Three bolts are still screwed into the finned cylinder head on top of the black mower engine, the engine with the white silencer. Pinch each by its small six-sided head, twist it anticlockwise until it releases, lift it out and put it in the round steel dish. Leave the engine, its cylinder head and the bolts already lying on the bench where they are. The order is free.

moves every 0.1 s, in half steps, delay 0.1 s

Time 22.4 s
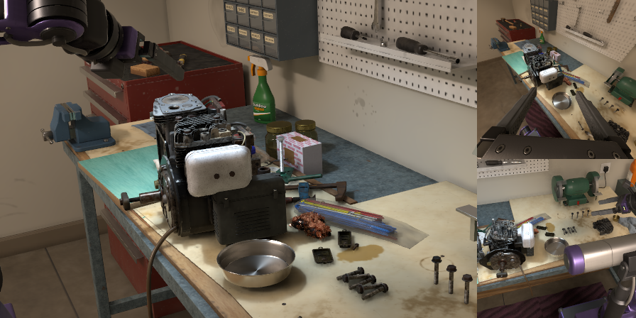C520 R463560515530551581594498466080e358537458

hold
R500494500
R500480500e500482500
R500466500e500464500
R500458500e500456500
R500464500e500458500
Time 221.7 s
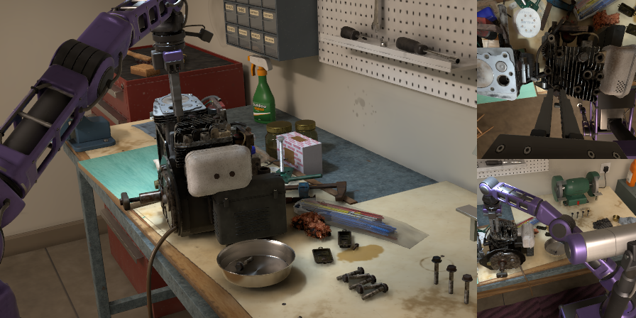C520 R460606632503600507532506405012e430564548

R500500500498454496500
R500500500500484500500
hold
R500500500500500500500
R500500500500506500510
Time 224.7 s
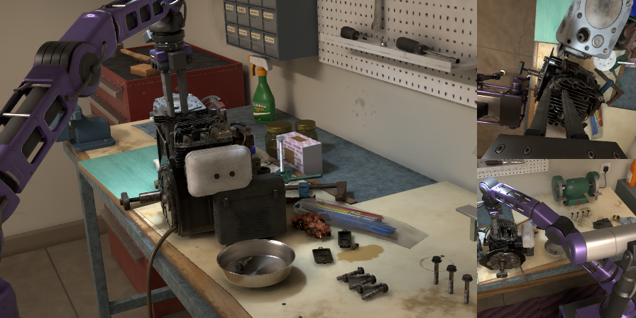C520 R460605632503600507591494540021e424562550

R500500500502546504479
R500500500500510502500
R500500500500476498500
R500502500498434496500
R500502500499400494500
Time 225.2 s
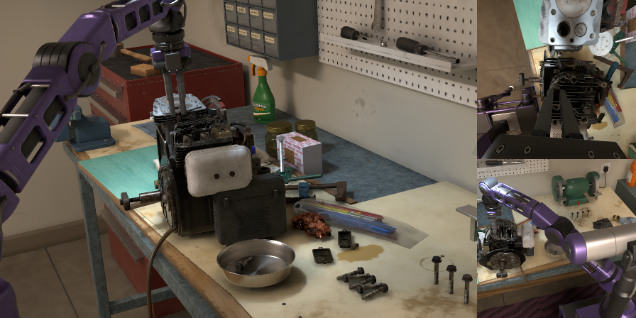C520 R460605632503600507597495526012e423563550

R502502500499384492500
R502502500499382492500
R502502500497382492500
R502502500497382490500
R502502500499382490500
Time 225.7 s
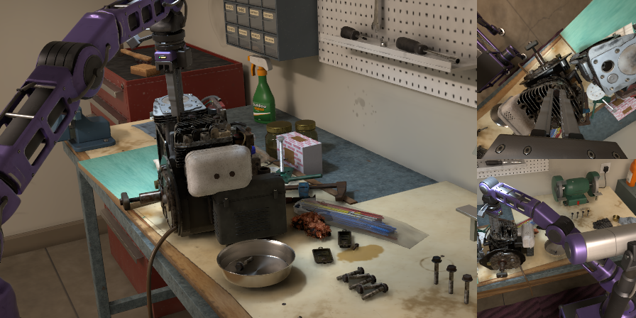C520 R460605632502600507524493597012e425563550

R502502500499382492500
R502502500497382492500
R502502500497382492500
R502502500497382492500
R502502500497384492500
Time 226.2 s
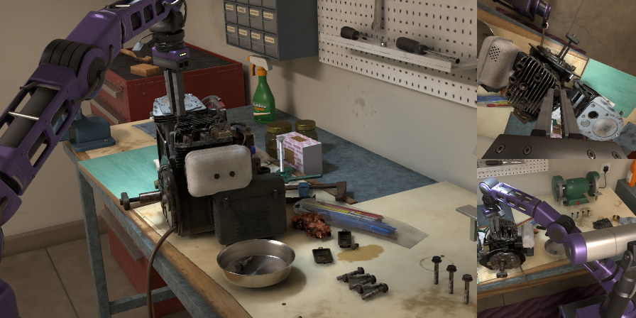C520 R460605632503600507432497573012e426562549

R502502500499382492500
R502502500499382492500
R502502500497382492500
R500500500497382490500
R500500500499382490500
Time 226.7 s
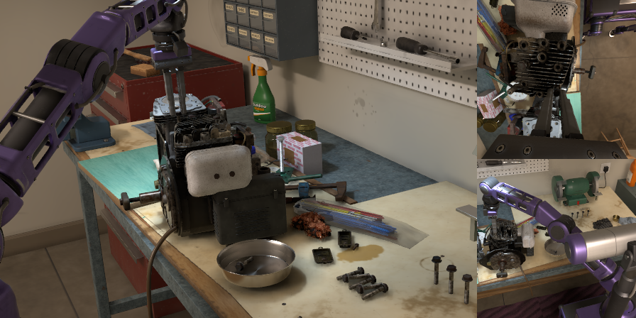C520 R460605632502600507407505463012e428563548

R500500500499382492500
R500500500497382492500
R500500500497382492500
R500500500499382492500
R500500500499386492500
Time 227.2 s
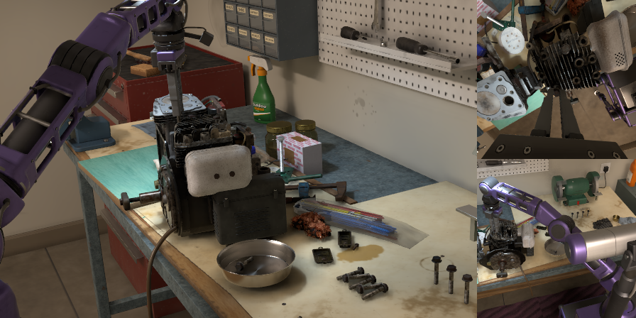C520 R460605632503600507491507401012e429564548

R500500500499400492500
R500500500499420494500
R500500500500452498500
hold
R500500500500498500500
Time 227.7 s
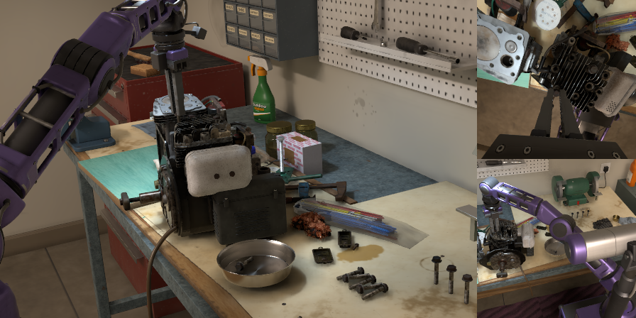C520 R460605633503600507558504419012e430564548

hold
R500500500500506500510
R500500500500532502509
R500500500502562504500
R500500500501590506500
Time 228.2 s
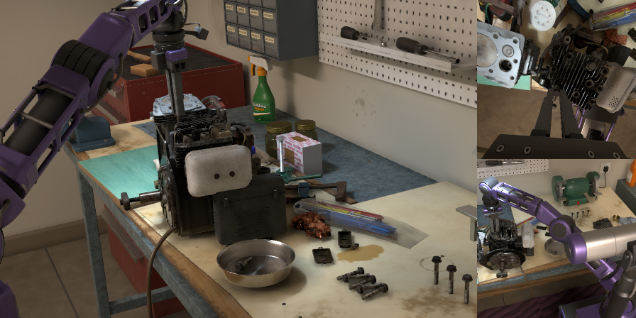C520 R460605633503600507544505410012e430564548

R500500500503610506500
R500498500503618508500
R500498498503618508500
R500502502501618508500
R500500500501618508500
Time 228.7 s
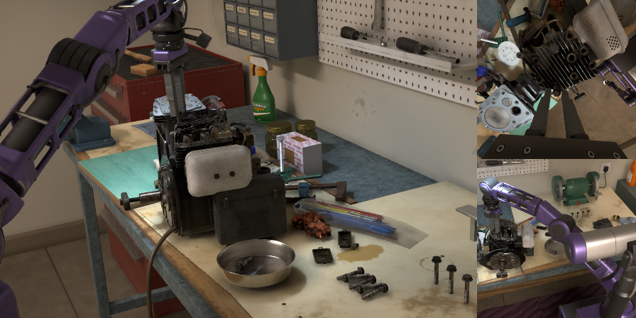C520 R460605632503600507446508416021e429563548

R500500500503618508500
R500500500503616506500
R498500500501618508500
R500500502501618508500
R500500500503618508500
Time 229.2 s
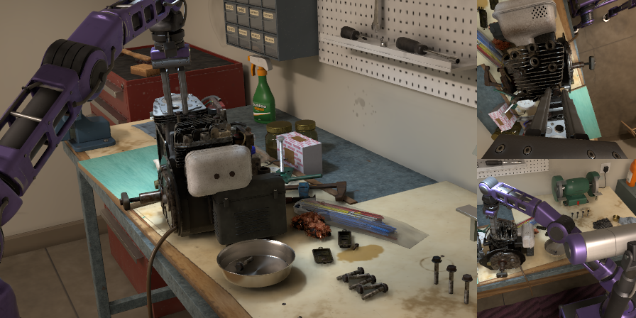C520 R460605633503600507400502510021e427563549

R500500500503618508500e502496496
R502500498501618508500
R502500500501618508500
R498500500501618506500
R500500500503618506500
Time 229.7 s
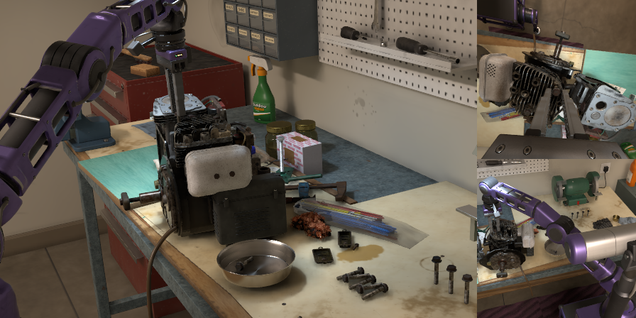C520 R460605633503600507463495593021e426563549

R500500500503618508500
R500500500503618508500
R500500500503618508500
R500500500503618508500
R500498500501618506500
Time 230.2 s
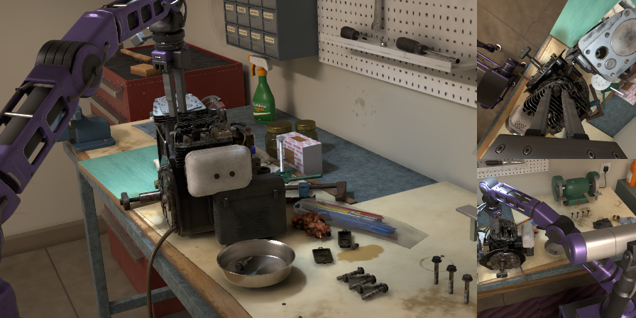C520 R460605632503600507566493575021e425562549

R500500502501612506500
R500500502501582506500
R500500498502546504479
R500502500500508500500
R498500500500476498500
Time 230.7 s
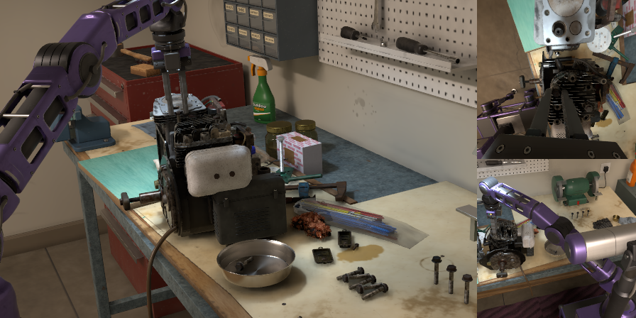C520 R460605632503600507599496512015e424563550

R500500500498434496500
R500500500499400494500
R500500500499386492500
R502500500499382492500
R502500500497382492500
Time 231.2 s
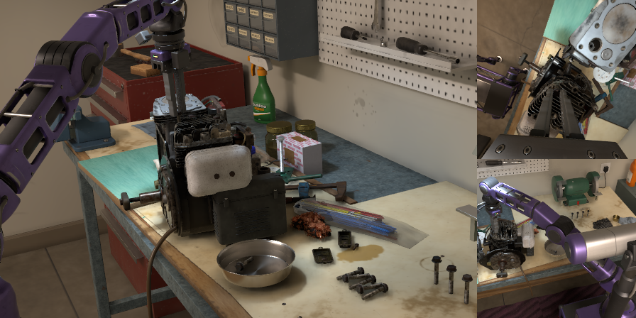C520 R460605632502600507563493577013e424562550

R502502500499382492500
R502502500499382490500
R502502500499382492500
R500502500497382492500
R502502500497384492500
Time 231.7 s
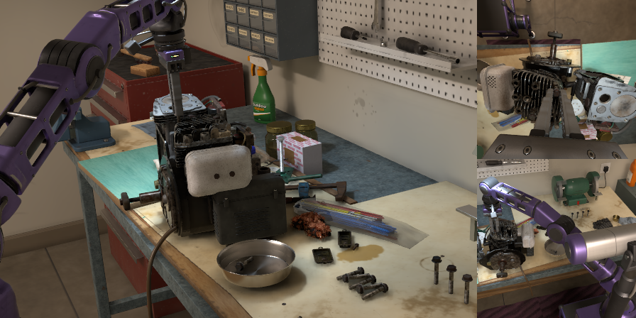C520 R460605632502600507459494591013e426562549

R500502500497382492500
R502502500497382492500
R502502500499382492500
R502500500499382492500
R502500500497382492500
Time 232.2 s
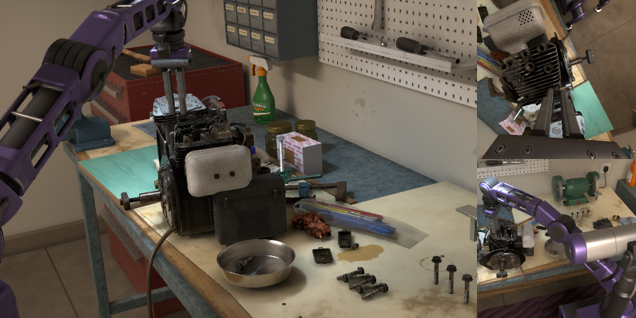C520 R460605632502600508400502505013e427563548

R500500500497382490500
R500500500499382490500
R500500500499382492500
R500500500499382492500
R500500500499382492500
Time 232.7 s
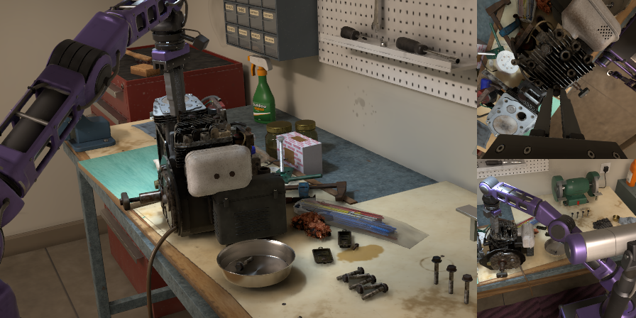C520 R460605632502600507450507414013e429563548

R500500500499382492500
R500500500499386492500
R500500500499400492500
R500498500499420494500
R500498500498454496500
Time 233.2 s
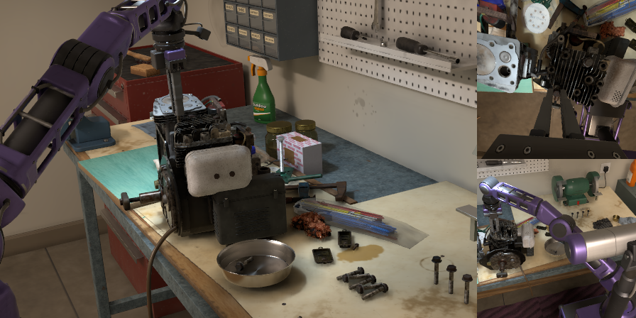C520 R460605633503600507546505411013e430564548

R500498500500484498500
R500500500500496500500
hold
hold
R500500500502532502510
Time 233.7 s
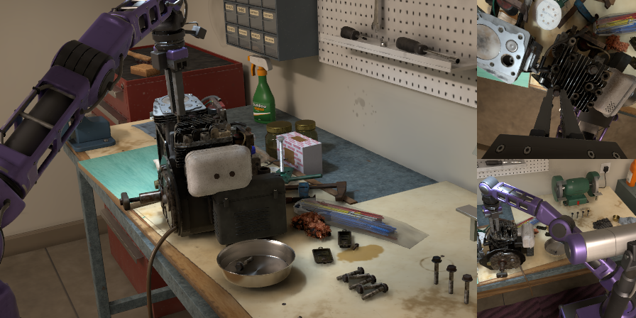C520 R460605633503600507558504419013e430564548

R500500500502566504507
R500500500501592506500
R500500500503608506500
R500498500503616506500
R500498498503618508500
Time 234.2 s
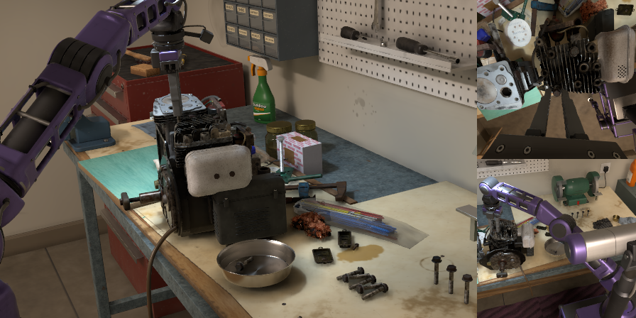C520 R460605632504600508488508401020e429563547

R500502502503616508500
R500500500503616508500
R498500500501618508500
R500500500501618508500e500508504
R500500500503616508500
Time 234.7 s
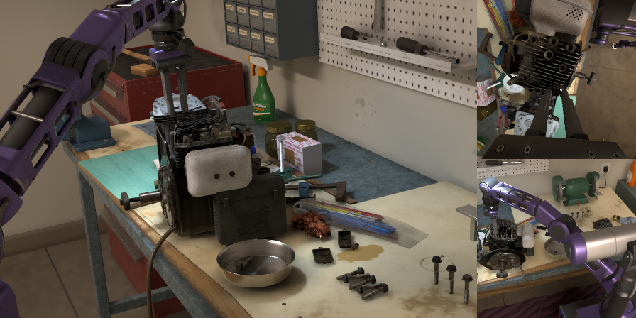C520 R460605632504600507406506465020e428562548

R502500500503616508500
R500500500503618508500
R500502500503618508500
R500498498503616508500
R498500500503616508500
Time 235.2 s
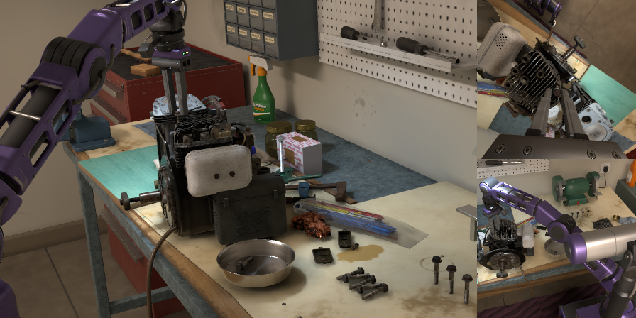C520 R460605632504600508426497567020e427562548

R500502502503616508500
R500500500503618508500
R500500500501618508500
R500500500501616508500
R500500500503616508500
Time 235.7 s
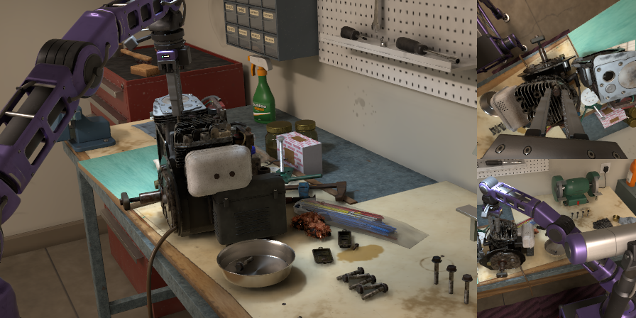C520 R460605632504600507525492597020e425562549

R500500500503612508500
R500498500503582506500
R500502502502546502479
R500498500500508500500
R500500500498476498500
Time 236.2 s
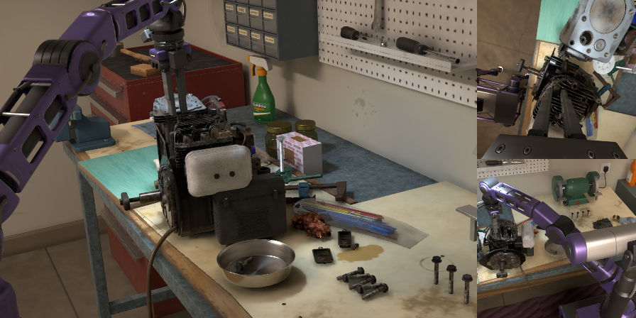C520 R460605632503600508583493555013e424562549

R502502500498434496500
R502502500499400494500
R502502500499386492500
R502502500497384490500
R502502500497384490500
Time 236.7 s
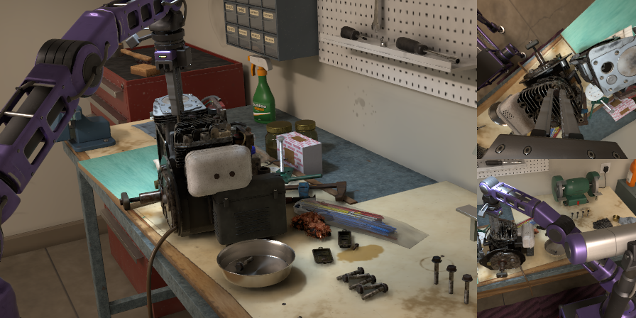C520 R460605632503600508521492597012e425562549

R502502500497382492500
R502502500497382492500
R502502500497384492500
R502502500497384492500
R500502500497384492500
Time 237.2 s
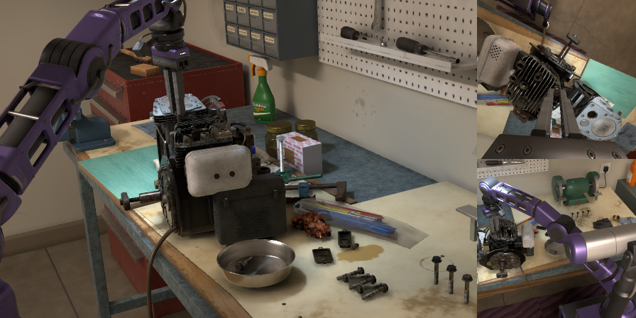C520 R460605632503600507423498564012e426562549

R500502500499382492500
R502502500499382492500
R502502500497382492500
R500502500497384490500
R500502502497384490500
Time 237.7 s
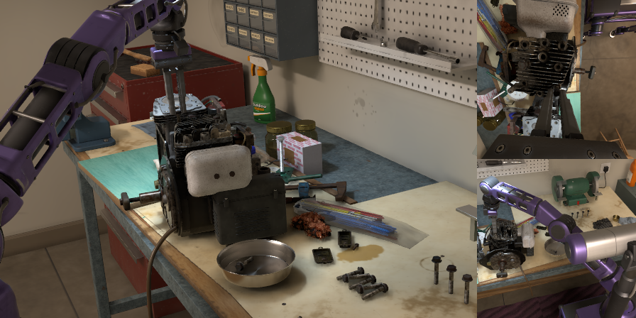C520 R460605632502600507408505462012e428562548

R500502502497382490500
R500502500497382492500
R500502500499382492500
R500502500499384492500
R500502500499386492500
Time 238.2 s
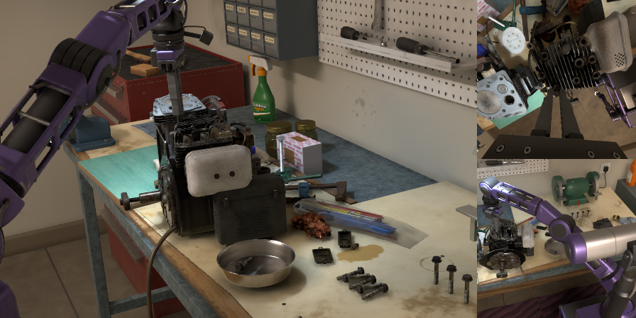C520 R460605632503600507492508401012e429563548

R500500500499400492500
R500500500499420494500
R500500500498454496500
hold
R500500500500498500500
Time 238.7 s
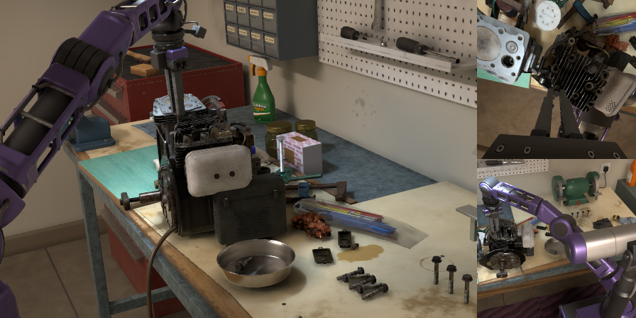C520 R460605633503600508558504418012e430563547

hold
R500500500500504500510
R500500500500532502509
R500500500502564504500
R500500500501590506500
R500498500503608508500
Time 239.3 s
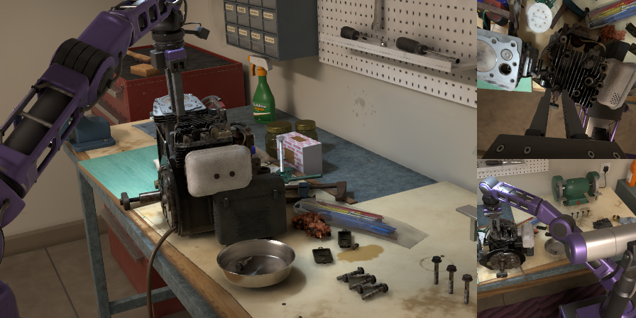C520 R460605633503600507537506407021e430563547

R500502502503616508500
R500500498503618508500
R500500500501618508500
R500498500501618508500
R498500502503618508500
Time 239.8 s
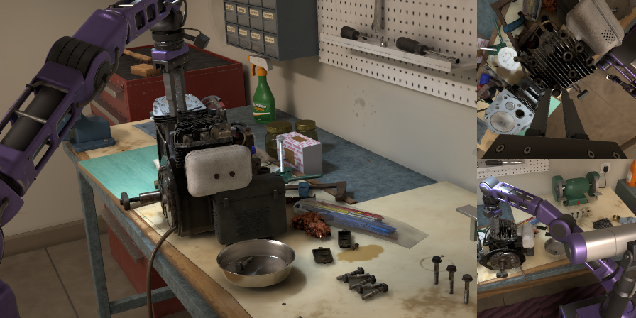C520 R460605632503600508437508422021e428563548

R500500498503618508500e502496496
R500500500503618508500
R502502500501618508500
R500498500503618508500
R500500500503618508500
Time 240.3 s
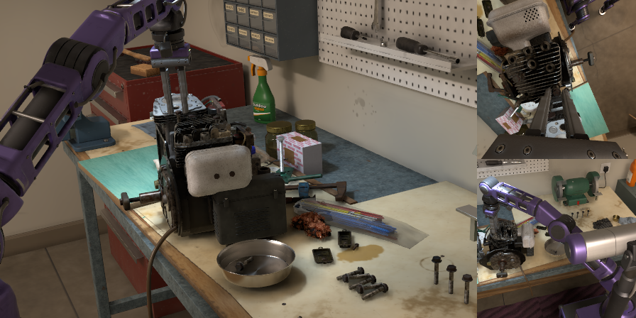C520 R460605632503600507402502520021e428563548

R500500500503618508500
R498500502503618508500
R500500500503618508500
R500500500501616508500
R500500500501616508500
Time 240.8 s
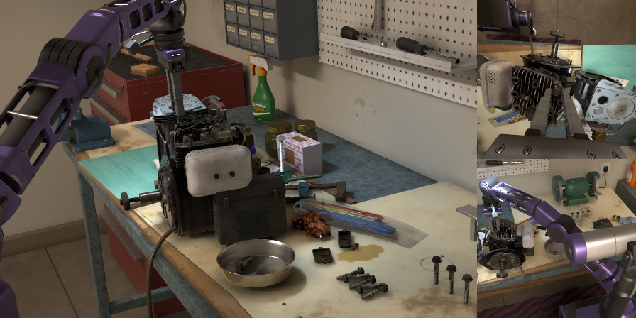C520 R460605632504600508474493596021e426562548

R500500500503618508500
R500498498503618508500
R500500500503618508500
R500502502503618508500
R500500500503612506500
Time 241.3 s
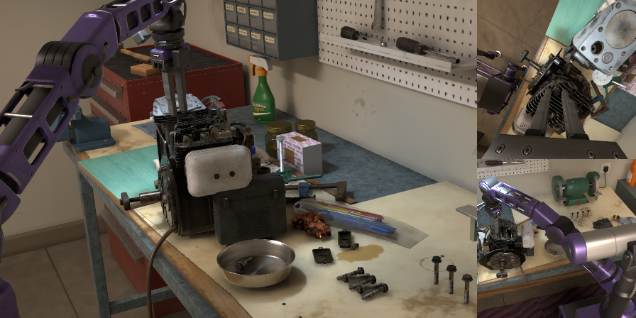C520 R460605633503600507574493567021e424562550

R500500500502582504500
R500500500502548504479
R500500500502522502500
hold
hold
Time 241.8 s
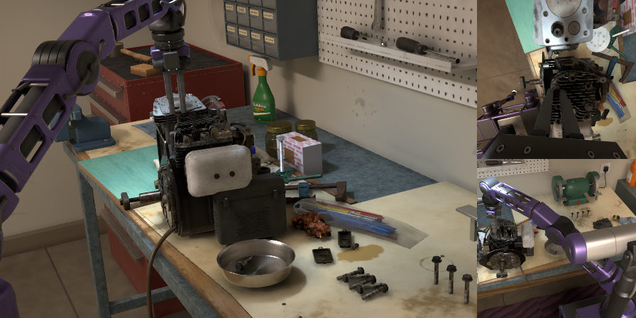C520 R460605632503600508599496509012e423561550

R500500500500498500500
R500500500498486500500
R500500500498468498500
R500500500498434496500
R500502500499402492500
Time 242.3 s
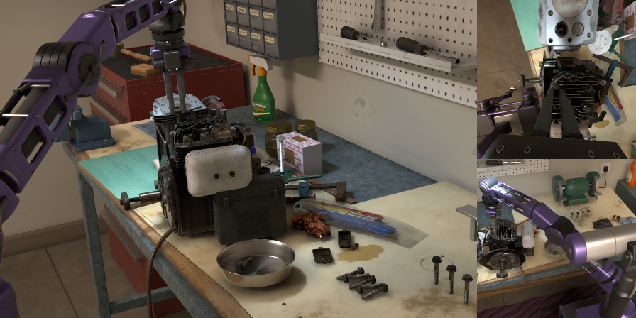C520 R460605632503600507598496520012e424562550

R500502500497386492500
R500502500497382492500
R500502500497382492500
R500502500499382492500
R500502500499382492500
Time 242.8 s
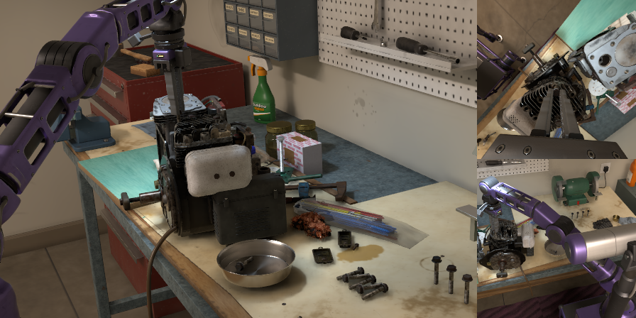C520 R460605632503600507534492594012e425562549

R502502500497382492500
R500502500497382490500
R500502500497382492500
R500502500497382492500
R500502500497382492500
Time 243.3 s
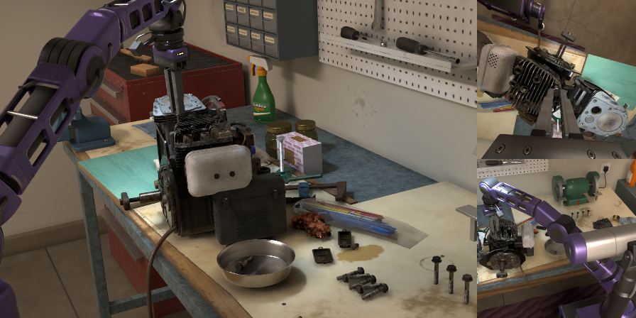C520 R460605632503600508432497573012e426562549

R500502500499382492500
R500502500497382492500
R500500500497382492500
R500500500497382490500
R500500500499382490500
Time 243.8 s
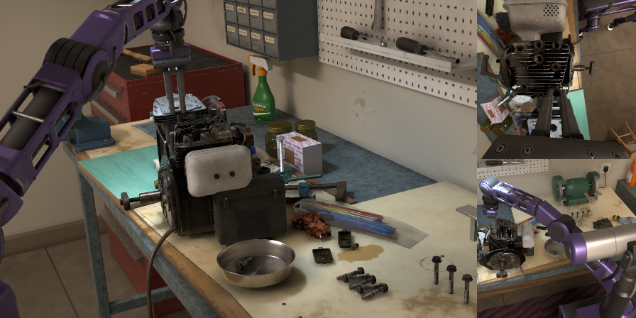C520 R460605632503600507404505473012e428563548

R500500500497382492500
R500500500497382492500
R500500500499382490500
R500498500499382490500
R500496500497386492500
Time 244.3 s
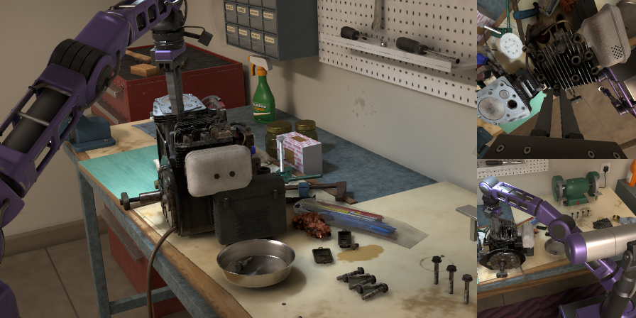C520 R460605632503600508480508402012e429563548

R500494500499400494500
R500494500500420494500
R500494500500452496500
hold
hold
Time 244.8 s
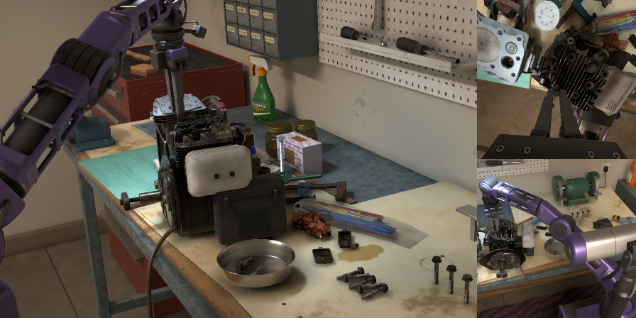C520 R460605632503600507557504418012e430564548

hold
R500494500502532502510
R500494500502566504509
R500500500501592506500
R500504500501608508500
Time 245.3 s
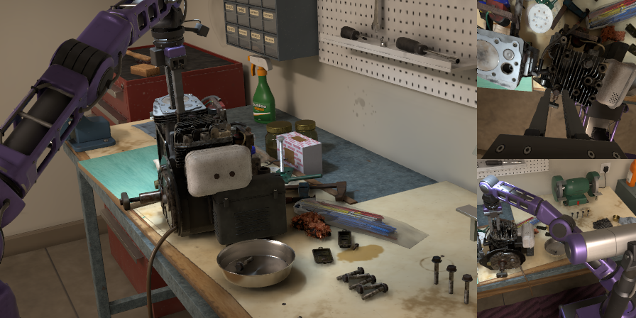C520 R460603632503600508537506407022e429564548

R500502498503616508500
R500502500503618508500
R500502500501618508500
R500502502501618508500
R500502500503618508500
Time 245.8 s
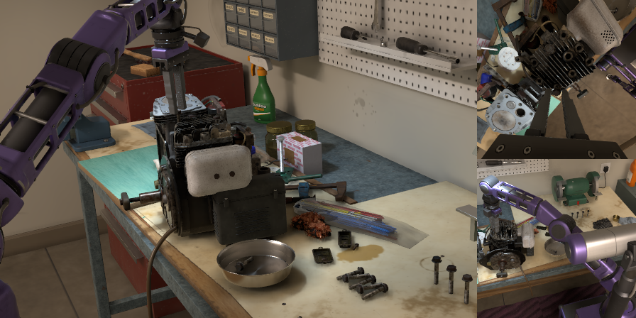C520 R460604632503600508438508422021e428563548

R502500498503618508500e502496496
R500500498501618508500
R500502502501618508500
R498502500503618508500
R500500500503618508500
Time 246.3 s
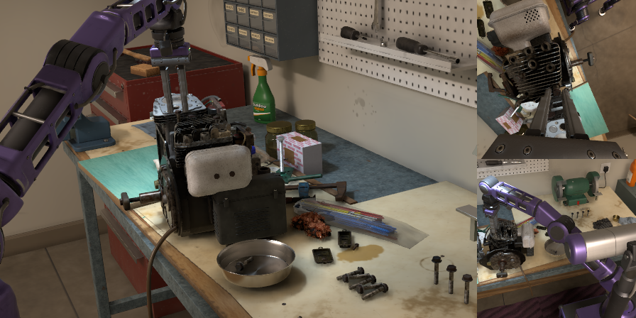C520 R460604633503600507402502520021e427563549

R500500500503618508500
R500502502503618508500
R500500498503618508500
R500500500503618508500
R500500500501618508500
